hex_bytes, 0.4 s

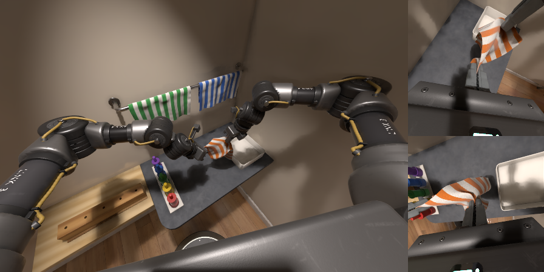R 122 525 433, -27 95 16, 83 14 54, 3. L -1 534 379, 43 77 47, 73 1 -68, 2. Base. Head -11 49. Camera 773, 0 75 66, 100 0 0

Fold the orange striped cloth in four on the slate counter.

80380B7FF80E806813A65800800800800800800FF0800800800800800
